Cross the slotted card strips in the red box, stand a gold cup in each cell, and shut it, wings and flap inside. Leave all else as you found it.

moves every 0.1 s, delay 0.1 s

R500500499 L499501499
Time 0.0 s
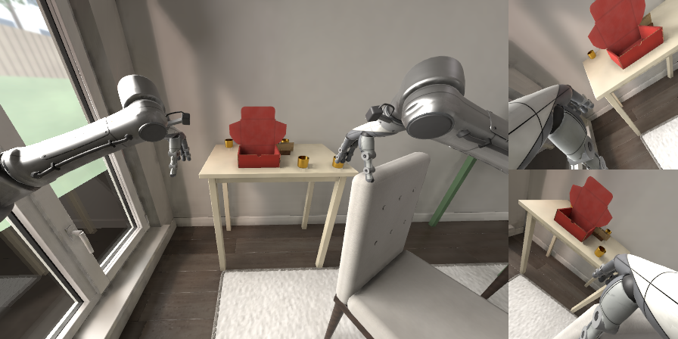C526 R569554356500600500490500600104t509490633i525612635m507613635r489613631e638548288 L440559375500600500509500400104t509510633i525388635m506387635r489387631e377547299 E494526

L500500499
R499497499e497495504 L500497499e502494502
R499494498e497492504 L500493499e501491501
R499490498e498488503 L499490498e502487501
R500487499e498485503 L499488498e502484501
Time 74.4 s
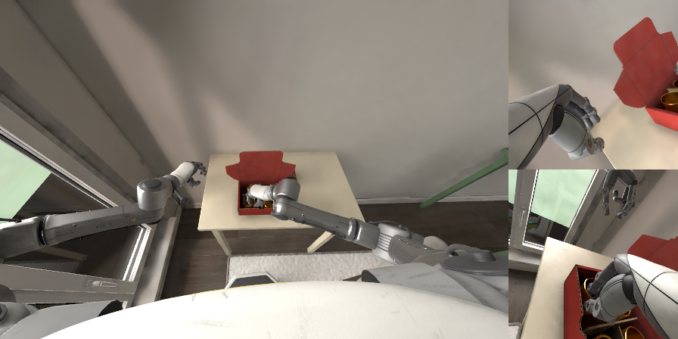C553 R499685335487599501413488548000t517541634i524557636m506556635r489546561e601631275 L442652351513593535467538414025t515470634i526428635m507428636r489456571e358590263 E494553

R501508499t497514495i499492497m500495497
Rt500499500i499500500m499500500
Ri500501500m499500500
Rm500501500
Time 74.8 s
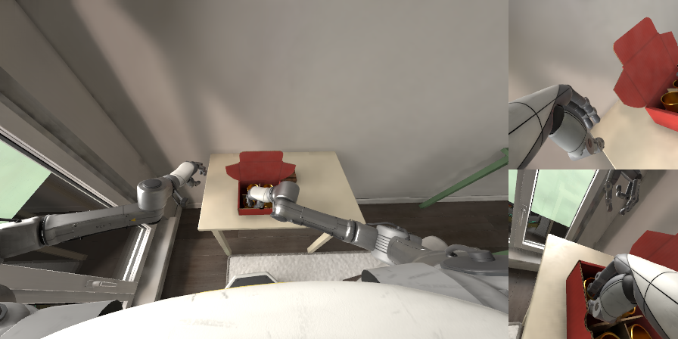C553 R499687335487599501413488548003t517539634i524558636m505557636r489546561e600632275 L442652351513593535467538414025t515470634i526428635m507428636r489456571e358590263 E494553

Rt500500499i500501500
Ri500501500m500501500
Rt499496500i500506500m500505500
Rt499495500i500507499m500506499r500498505
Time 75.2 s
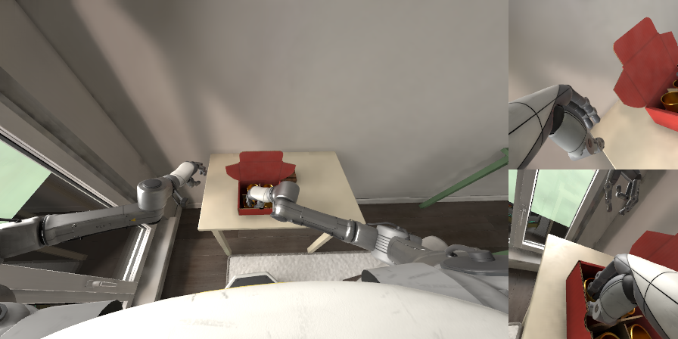C553 R499687335487599501413488548007t516537634i524561636m506559636r489546561e600632274 L442652351513593535467538414025t515470634i526428635m507428636r489456571e358590263 E494553

Rt499497501i501505500m501505500r500499506
Ri501501500r500499506
R500501500t500501500r500499506
R499500500
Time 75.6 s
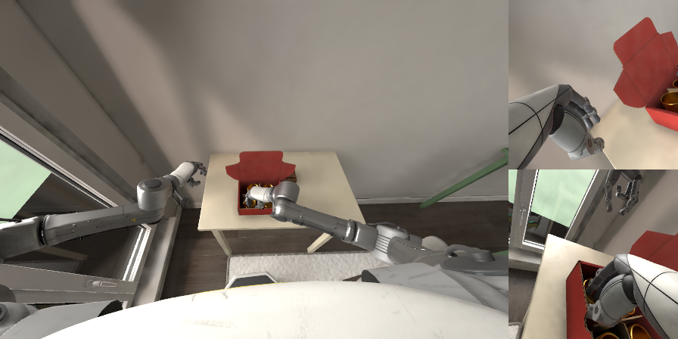C553 R499687335487599501413488548014t516534634i525565636m507564635r489544568e600632275 L442652351513593535467538414025t515470634i526428635m507428636r489456571e358590263 E494553

R498500500r500499503
Rt500501500
hold
hold
R501492500t500501500 L507496504499499500500
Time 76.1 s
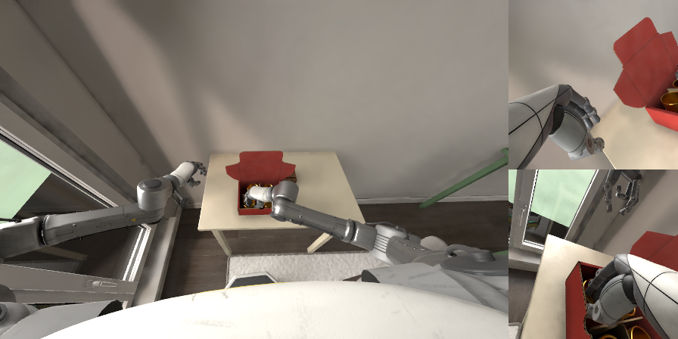C553 R498687335487599501413488548013t516535634i525565636m507564635r489543571e600632275 L442652351513593535467538414025t515470634i526428635m507428636r489456571e358590263 E494553

R502482500t500499500i500502500m500503500 L514490510498497500500
R505471501499501501500t499496500i500505500m500506500 L524481518497495501500
R511465503498504502500t499494500i500506500m500507500 L531475524495494501500
R522469507497509505500 L537469524494493501500e524480553
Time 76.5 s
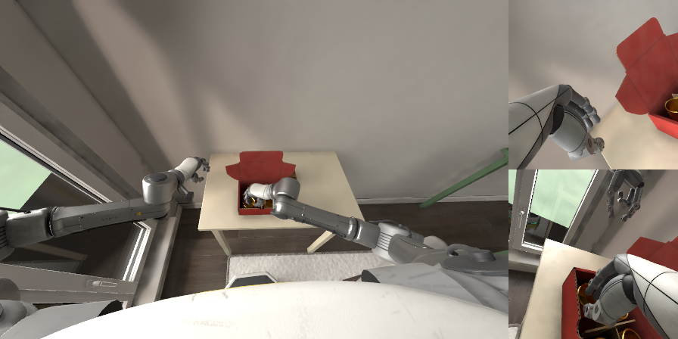C553 R500677335486599501414488550019t516533634i525568636m507569635r489543571e604629277 L449647356511594533471535411026t515470634i526428635m507428636r489456571e363588276 E494553

R533477510496513507500 L540466520494492502500e528478554
R538481511495515508500 L542463515494492502500e532478552
R539481510494516508500 L544463511493492502500e536478550
R538480510495517508500 L545465507493492502500e542480548
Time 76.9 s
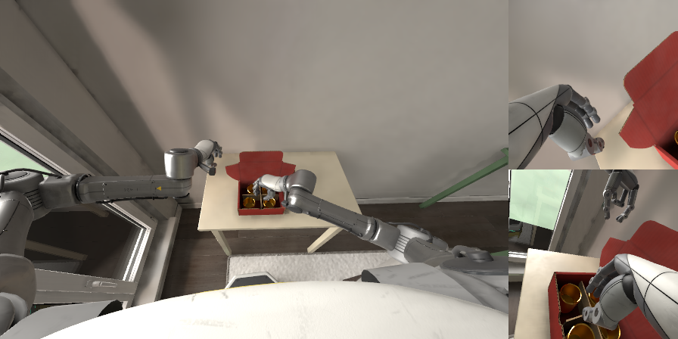C553 R512667339477597498426483566026t515530634i525571636m507572635r489543571e613626269 L464633364507597525481526405026t515470634i526428635m507428636r489456571e376580296 E494553

R537479511495517507500 L546468504493491502500e546482545
R536478511495516507500 L549474501493491501500e551484542
R534477511495516508500 L552480499493491501500e557486539
R534478512495516508500 L553490499494492502500e559492533
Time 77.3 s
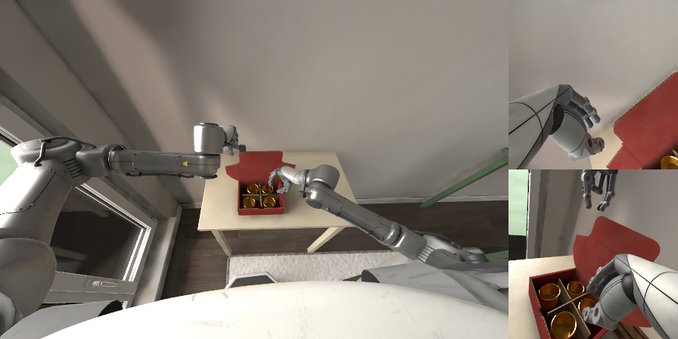C553 R527657344465594498446482582026t515530634i525571636m507572635r489543571e621622261 L484621365503599515493515401026t515470634i526428635m507428636r489456571e396576313 E494553

R532478513495516507500 L550497500495493502500e557496526
R530479515495516507500 L538502500496495501500e545498517
R528480517495516507500 L524503500497496500500
R525482518495516507500 L510502499
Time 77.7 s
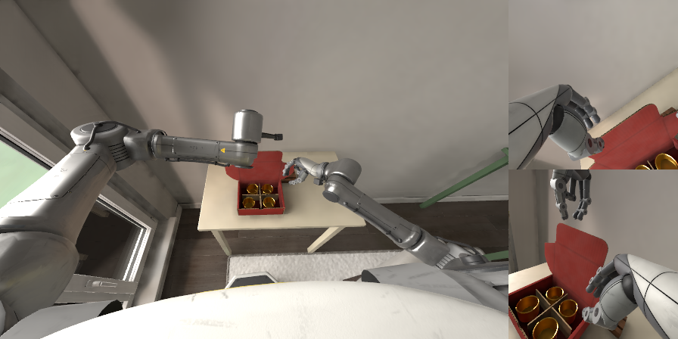C553 R539648351454589500469484594026t515530634i525571636m507572635r489543571e624620256 L502620365499600507502507400026t515470634i526428635m507428636r489456571e414576320 E494553

R523484520495516507500
R521486522495516507500
R520489522496515507500 L499501499
R515493517497511505500
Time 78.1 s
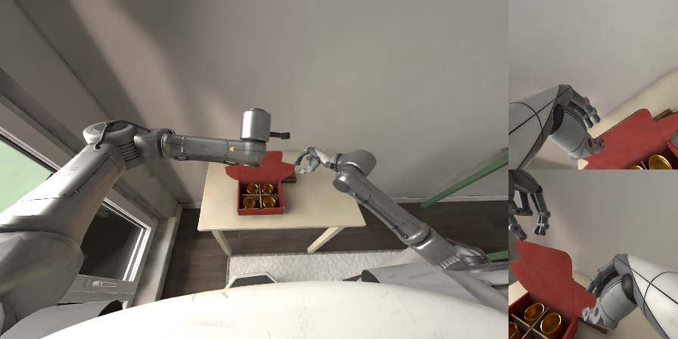C553 R550641360445584505493489599026t515530634i525571636m507572635r489543571e623621257 L504620365500600507503507400026t515470634i526428635m507428636r489456571e416576321 E494553

R510496511498507503500
R504498505499504501500
hold
hold
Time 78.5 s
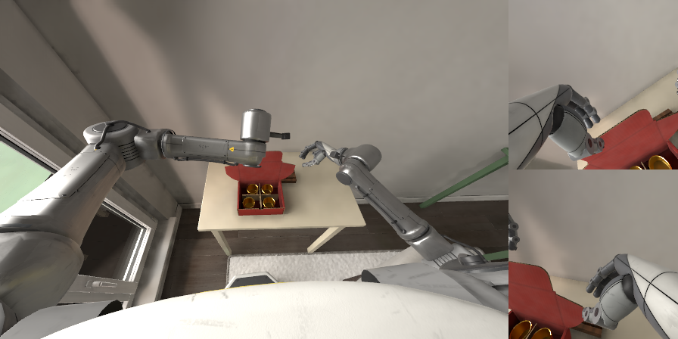C553 R553639364442581508502492600026t515530634i525571636m507572635r489543571e622622257 L504620365500600507503507400026t515470634i526428635m507428636r489456571e416576320 E494553

hold
hold
hold
R498501499
R497500498 L498500499
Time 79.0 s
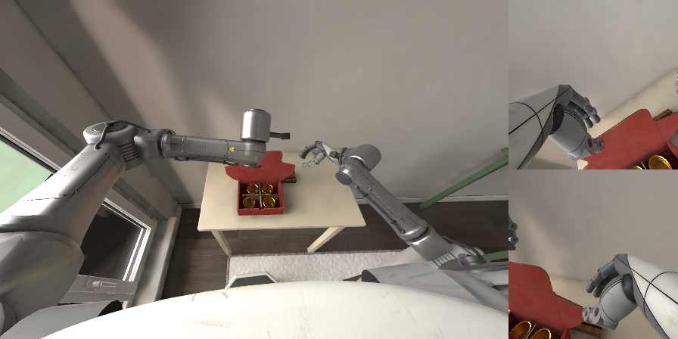C553 R553639364443581508502492600026t515530634i525571636m507572635r489543571e622622258 L504620365500600507503507400026t515470634i526428635m507428636r489456571e416576320 E494553

hold
hold
hold
L499508499
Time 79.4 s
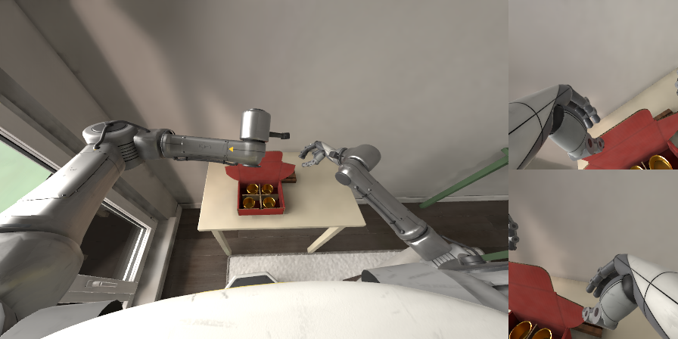C553 R553639364443581508502492600026t515530634i525571636m507572635r489543571e622622258 L504620365500600507503507400026t515470634i526428635m507428636r489456571e416576320 E494553

L499515499
L499521499
L499521500
L499520501
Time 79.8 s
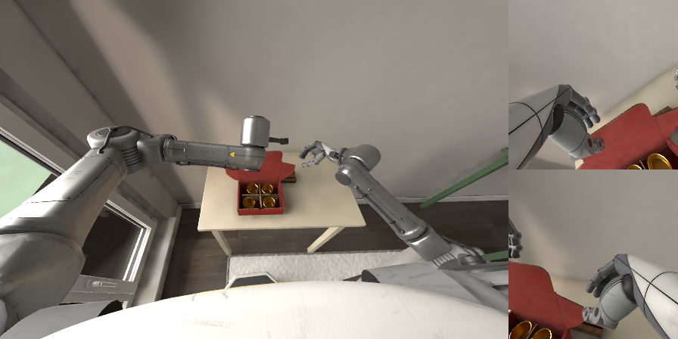C553 R553639364443581508502492600026t515530634i525571636m507572635r489543571e622622258 L504626365500600507503507400026t515470634i526428635m507428636r489456571e416579319 E494553

L499516500e500503499
L498509499e500498501
L499503499
hold
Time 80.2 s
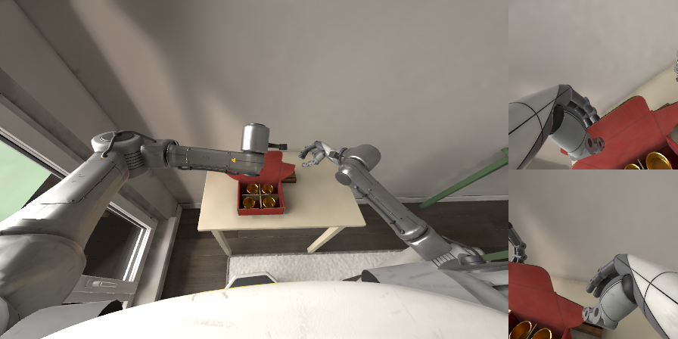C553 R553639364443581508502492600026t515530634i525571636m507572635r489543571e622622258 L504631366500600507503507400026t515470634i526428635m507428636r489456571e416582319 E494553

Lt500499500i500501500m500502500
Lt501496500i500504500m500505500
Li500504500m500505500
Lt501496500i500505500m500506500
Lt500497500i500505500m500506500
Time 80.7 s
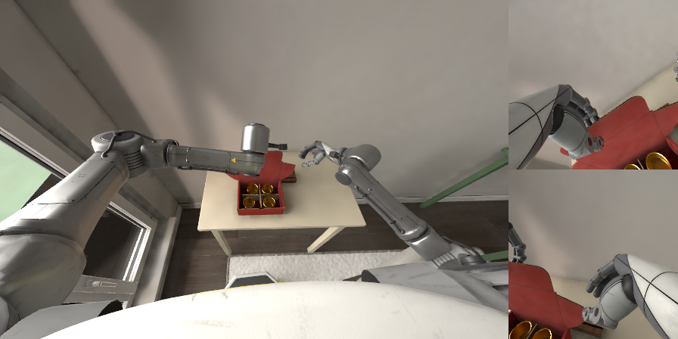C553 R553639364443581508502492600026t515530634i525571636m507572635r489543571e622622258 L504631366500600507503507400018t516467634i526432635m507433636r489456571e416582319 E494553

Lt500497500i500505500m500506499
Lt500497500i500505500m500506499
Lt501497500i500505500m500505500
Lt501497500i500505500m500504500
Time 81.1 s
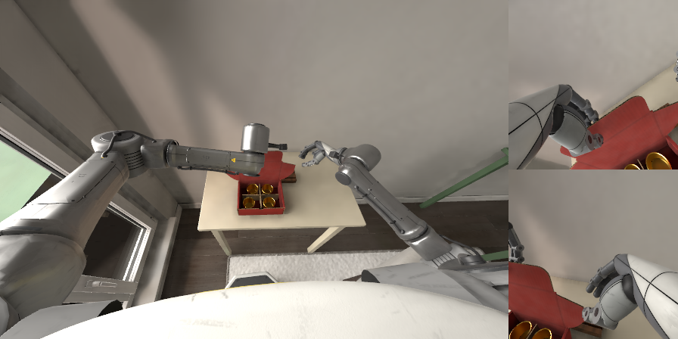C553 R553639364443581508502492600026t515530634i525571636m507572635r489543571e622622258 L504631366500600507503507400007t516463634i526438635m507440635r489456571e416582319 E494553

Lt501497500i500505500m500504500
Lt501497501i500505500
Lt500500501i500502500m500501500
Lt501489496i498505497m499505497r500500499
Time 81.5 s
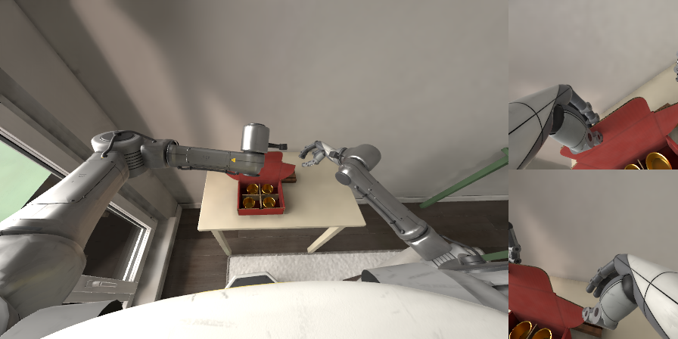C553 R553639364443581508502492600026t515530634i525571636m507572635r489543571e622622258 L504631366500600507503507400001t517461635i526444636m507444636r489456571e416582319 E494553

Lt502478490i497509495m499510494r500500497
Lt503470486i496513494m499514492
Lt503472487i497513494r500500497
Lt503472487i497514494m500514492r500500497
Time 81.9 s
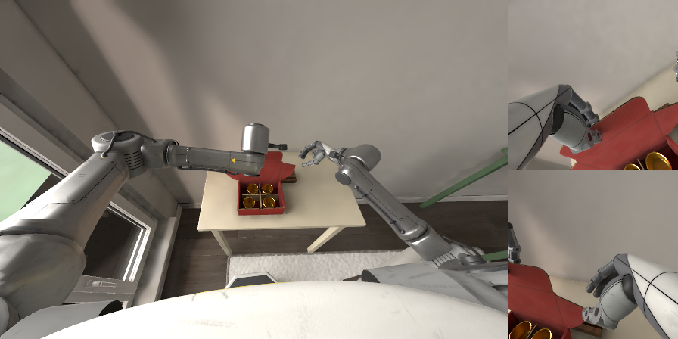C553 R553639364443581508502492600026t515530634i525571636m507572635r489543571e622622257 L504631366500600507503507400000t517458634i524445635m503445635r489456568e416582318 E494553

Lt503472487i498513494r500500497
Lt502472487r500500497
R499501499 Lt502472487r500499497
Lt502472487m496513493r500499497
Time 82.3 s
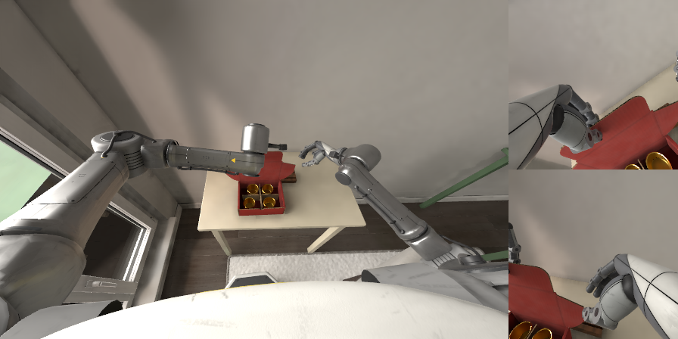C553 R553639364443581508502492600026t515530634i525571636m507572635r489543571e622622257 L504631366500600507503507400000t517458634i525445635m509445634r489456564e416582318 E494553

Lt502472487r500499497
L499499498t502472487
Lt502472487r500499498
Lt502472487i497512495
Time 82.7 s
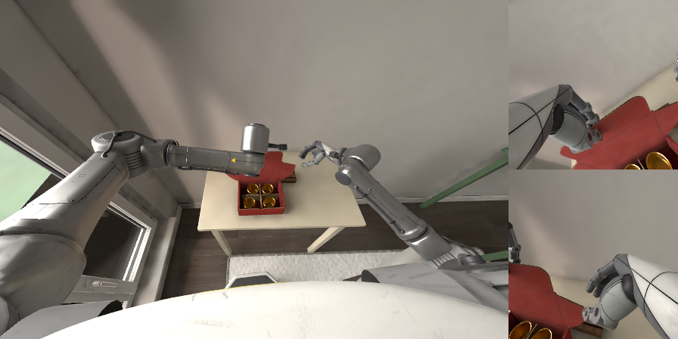C553 R553639364443581508502492600026t515530634i525571636m507572635r489543571e622622257 L504631366500600507503507400000t517458634i525445635m509445635r489455561e416582318 E494553

Lt502472487
Lt502472487
L499500498502500500500t502472487
L499502497505500500500t502472487m496514492
L499503495509500500500t502472487
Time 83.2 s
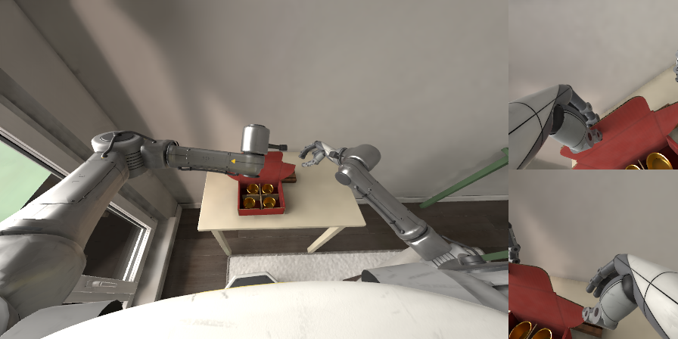C553 R553639364443581508502492600026t515530634i525571636m507572635r489543571e622622257 L504631366500599510503510401000t517458634i526445635m509445635r489454560e416583318 E494553

L499504491513500500500t502472487
L499505488515500501500t502472487
L499506487516500501500t502473487
L499506488516500501500t502473487e502508497
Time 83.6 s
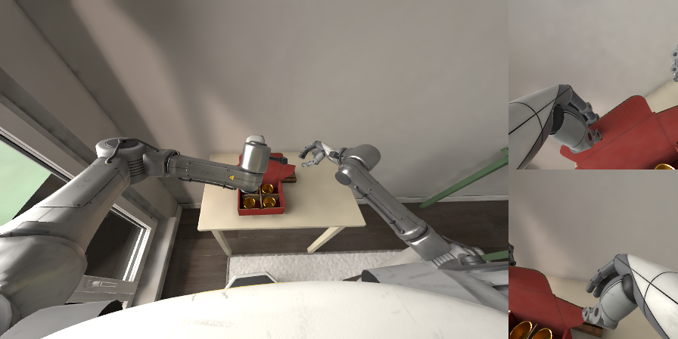C553 R553639364443581508502492600026t515530634i525571636m507572635r489543571e622622258 L504632363499595530502530405000t517458633i526444635m508445635r489454560e416588316 E494553

L499507488516500500500t502473487e503508497
L499508488517500500500t502473488e505509497
L499509487519500501500t502474488m497515491
L499509488519500501500t502474488
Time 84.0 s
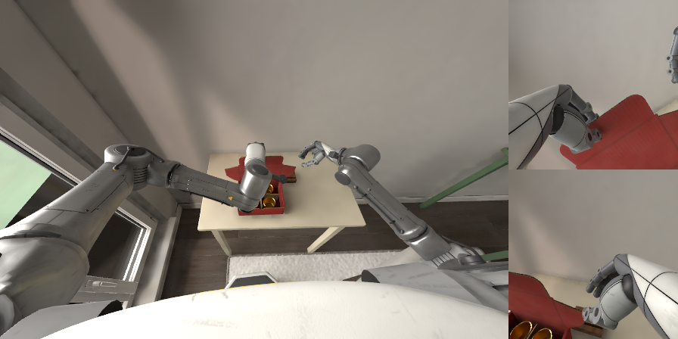C553 R553639364443581508502492600026t515530634i525571636m507572635r489543571e622622258 L504632359499585553502553415000t517457633i526444635m508444635r489454560e418592315 E494553

L499510489519500501500t502474488m497516491
L499511490519499501500t502474489i496514494e510512496
L499511491519499500500t502475489e510514495
L499511492519500500500t502475488e507519490
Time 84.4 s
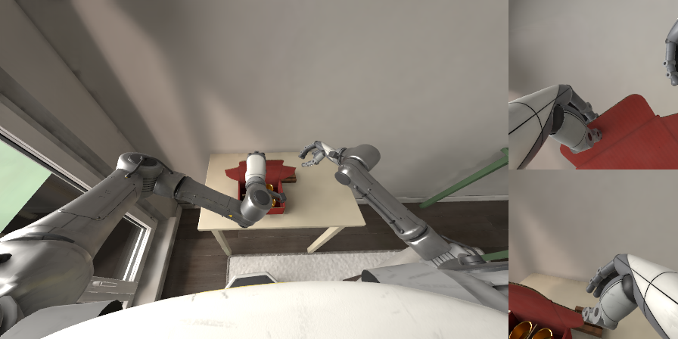C553 R553639365443581508502492600026t515530634i525571636m507572635r489543571e622622258 L504633356498567574502574433000t517457633i525443636m508444636r489454560e421598313 E494553

L499511493518500501500t502475488e505523486
L499511493517500501500t501475489m498517490e504524484
L499512492514500501500t501475489e502523484
L499512492511500500500t501476489e501520486
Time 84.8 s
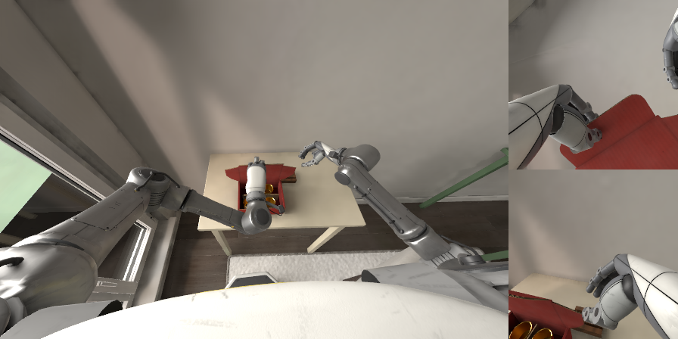C553 R553639365443581508502492600026t515530634i525571636m507572635r489543571e622622258 L504635353498548588501588452000t518456633i525443636m505443636r489454560e423609306 E494553

L498511492510500500500t501476489i497515493e502516488
L498512492509500500500t501476489e503514489
L498513492508499500500t501476489e503513489
L499514492506500500500t501476489i495513494e503513489
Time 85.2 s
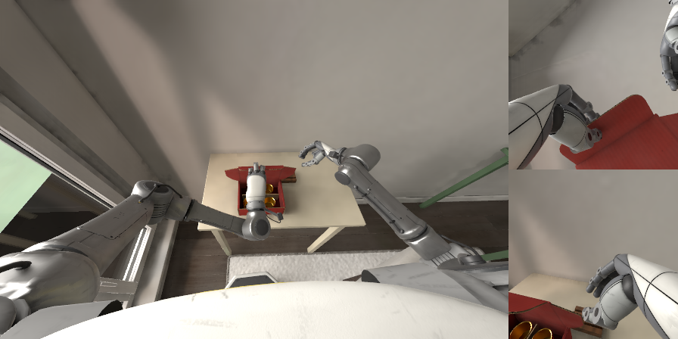C553 R553639365443581508502492600026t515530634i525571636m507572635r489543571e622622259 L504638350498536593501593464000t517457633i528444635m505444635r489454560e424616301 E494553

L499515493505500500500t501476489e502511489
L499516494504500500500t500487495i497507497m500509495e501511489
L498516496t500499500i501500500m500500501e500510489
L498516497t500500499i501499500m500499500e499509490
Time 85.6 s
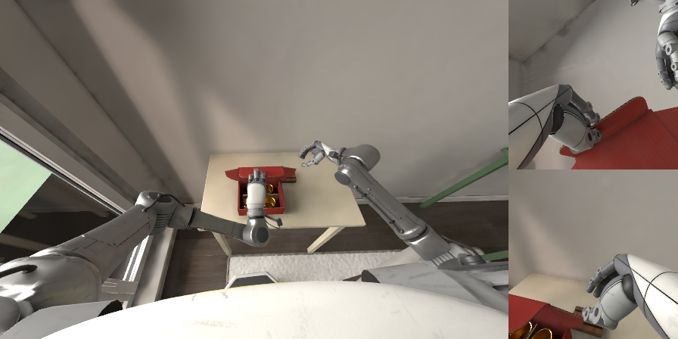C553 R553639365443581508502492600026t515530634i525571636m507572635r489543571e622622258 L504643347498530595501595470000t517458634i527443635m505443635r489454560e425621295 E494553

L498515498498500500500t500499499i501499500m500499500e498508491
L499515499497500500500t500500499m500500499e497508491
L499514500497500500500i500500499e497507491
L499511500497500500500t500503500i500496499m500497499r500500501e498505494
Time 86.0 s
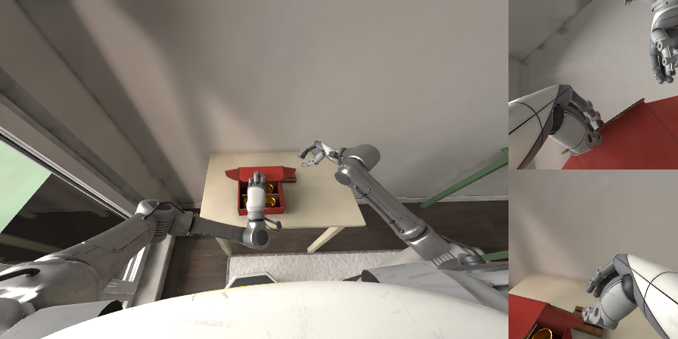C553 R553639365443581508502492600026t515530634i525571636m507572635r489543571e622622258 L504647347498532595501595468006t517461633i529440636m505438636r489454560e425625291 E494553

Lt499508500i499490499m501492498r500502505
Lt498513500i497487499m501490498r500501506
Lt498509501i497489499m502491498r500501506
R499500499 Lt499503501i497494499m502495499r500501506
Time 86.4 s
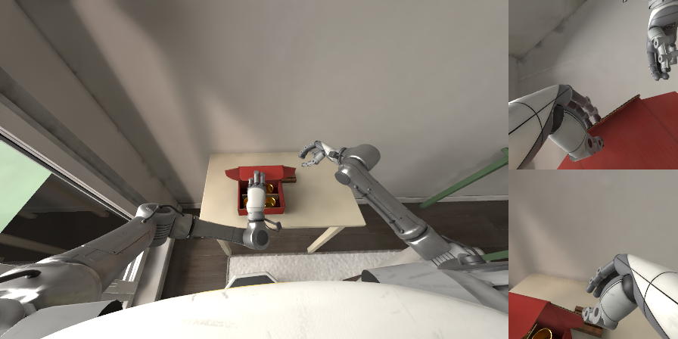C553 R553639365443581508502492600026t515530634i525571636m507572635r489543571e622622258 L504649347498534594501594466031t515472634i527425635m506425635r489455566e425626290 E494553

Lt500498500i497498499m502499499
L499502499t500498500i497501500m501502500r500501503
Li498503501m501504500
Li499505501m500505500r500500501
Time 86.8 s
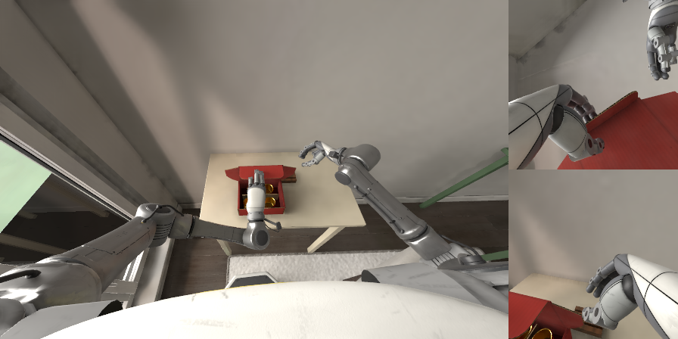C553 R553639365443581508502492600026t515530634i525571636m507572635r489543571e622622258 L504649347498534594501594466032t515471634i523422635m508423635r489457571e425626290 E494553

Li500505500m500506500
Li501505500m499506500
Li501505500m499506500
Li500505500
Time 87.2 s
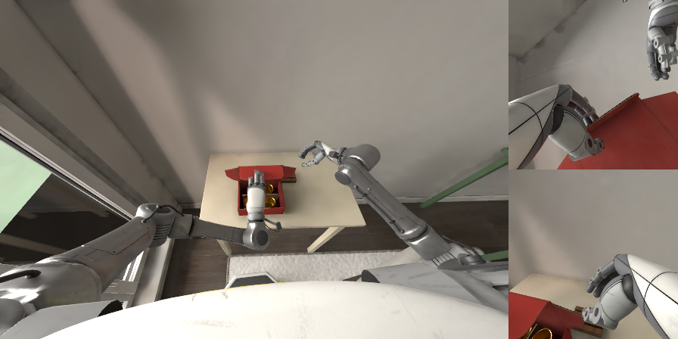C553 R553639365443581508502492600026t515530634i525571636m507572635r489543571e622622258 L504649347498534594501594466028t515471634i524427636m507427636r489457571e425626290 E494553

L499502499i500504500m500505499
R499501499 L499500493i501504499e497502496
R498502499 L499497485i501503499e494508488
R497503499 L499494477i501502499e491513480
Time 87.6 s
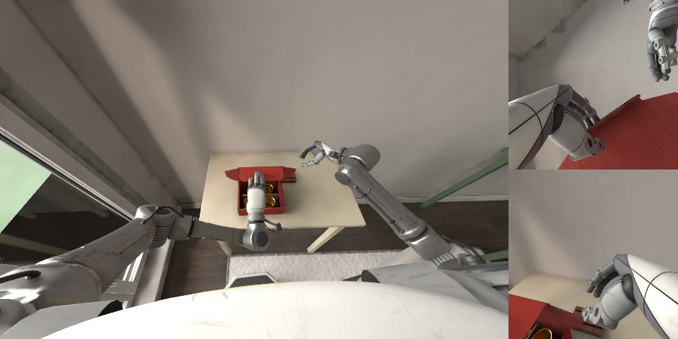C553 R553640364443581508502492600026t515530634i525571636m507572635r489543571e622622258 L504648344498534594501594466025t515471634i525430635m507430635r489457571e424628287 E494553

R497503499 L498491472e489516474
R497503500500501500500 L486482480498501498500m499501499e476509477
R496505500 L470474494495502497500i501500500
R495506500 L457470507493502496500i500499501m500499500
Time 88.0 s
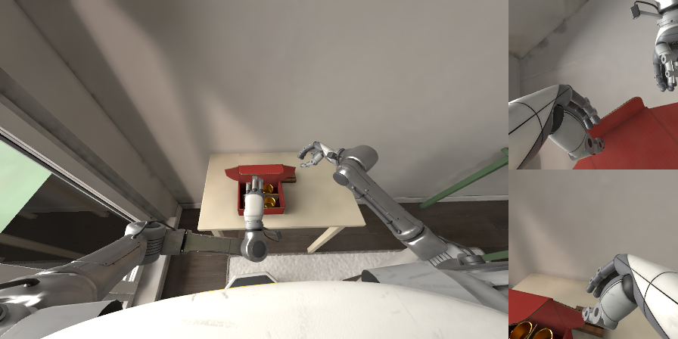C553 R551641365442581508503492600026t515530634i525571636m507572635r489543571e620623259 L499641337500538592502592462023t515471634i526431635m506431634r489457571e413631279 E494553

R495506501 L453471515493502495500i500498501m500498501
R496505500 L453479523492503495500m500498501e449470507
R497503499500501500500 L456490530491503494500e452467507
R498503499 L464501531489504493500m500499500e461470505
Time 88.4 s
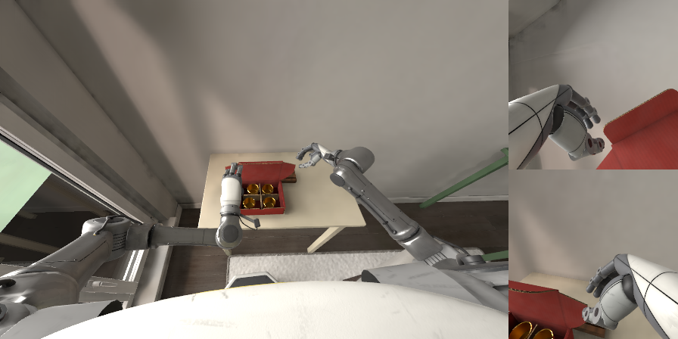C553 R550643365442581508504492600026t515530634i525571636m507572635r489543571e619625258 L481632346507550586507586450025t515471634i526429636m506429635r489457571e393620280 E494553

L473510528486504492500e469474502
R499502499 L481513523484505491500e475477502
L486512517484505491500e479478502
L488510513484505491500e481479502
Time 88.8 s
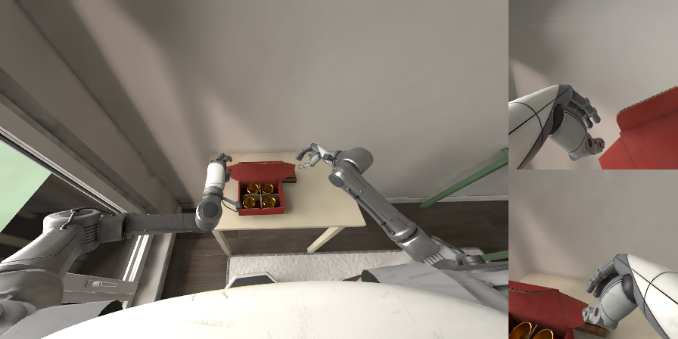C553 R550643365443581509504492600026t515530634i525571636m507572635r489543571e618625258 L473637356519566573512572432026t515471634i526429636m507428635r489457571e382611280 E494553

L489509511483505491500e481478502
L490508509483505491500e482477503
L490506508484505491500e482475503
L490504507484505491500e483474504
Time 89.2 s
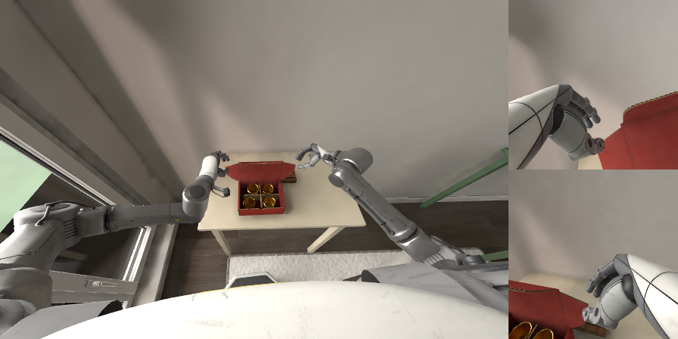C553 R550643365443581509504492600026t515530634i525571636m507572635r489543571e618625258 L469641360533578553515552416026t515471634i526429636m507428635r489457571e375603280 E494553

L491503506483505491500e484473504
L491502506483505491500e484471505
L490503505484505491500e486470506
L490503505484505491500
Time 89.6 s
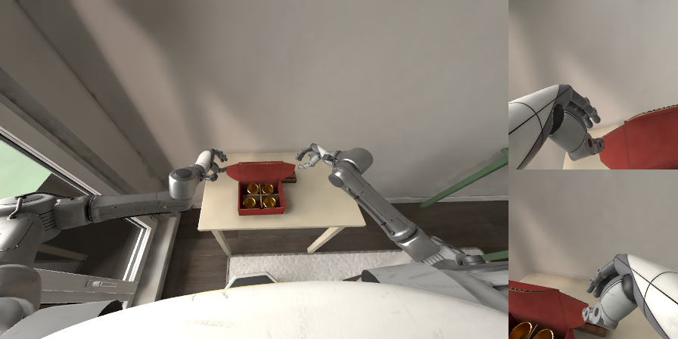C553 R550643365443581509504492600026t515530634i525571636m507572635r489543571e619625258 L466642362547583531513528405026t515471634i526429636m507428635r489457571e369593282 E494553

L491503505485505492500
L493502504488504494500
L495501502492503496500
L497501500495501498500
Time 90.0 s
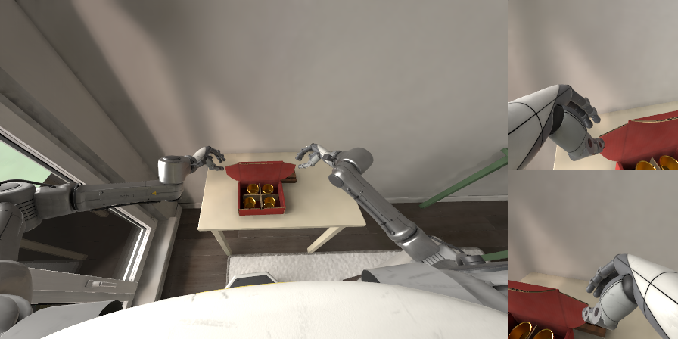C553 R550643365443581509504492600026t515530634i525571636m507572635r489543571e619625258 L464643363557581513509509401026t515471634i526429636m507428635r489457571e367584283 E494553

L499501499498500499500
hold
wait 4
L500501499
R501500499
